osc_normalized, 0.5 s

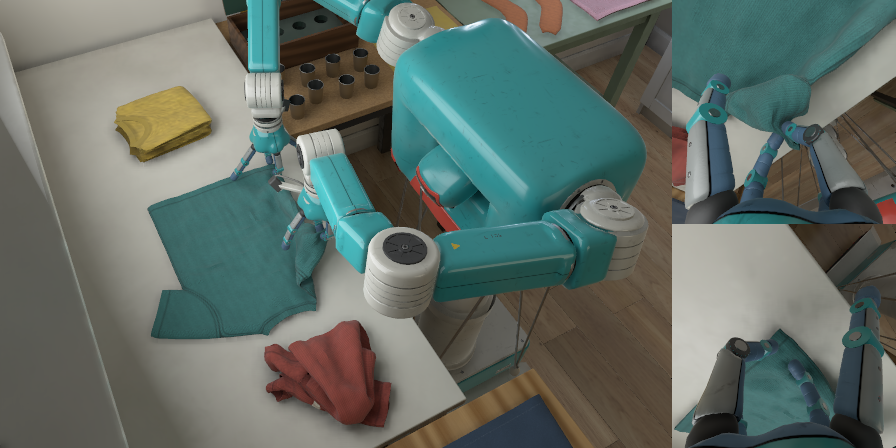R 333 -332 805, 0 0 -100, 2 100 0, 20, tips 0 -18 122, 89 0 115, 0 16 121, -91 0 113. L 337 -80 865, 0 0 -100, 1 -100 0, 1, tips 0 6 124, 75 0 122, 0 -9 124, -84 0 118. Base. Camera 644 559 1799, -29 -54 -79, -89 46 1

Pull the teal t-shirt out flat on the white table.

[0.005, -0.010, 0.077, 0.000, 0.001, -0.210, 0.55, 0.000, -0.017, 0.013, 0.048, 0.000, -0.043, 0.000, 0.032, 0.009, -0.028, 0.000, -0.025, 0.000, 0.000, 0.000, 0.000, 0.000, 0.000, 1.00, 0.000, 0.000, 0.000, 0.000, 0.000, 0.000, 0.000, 0.000, 0.000, 0.000, 0.000, 0.000, 0.000, 0.000, 0.000]
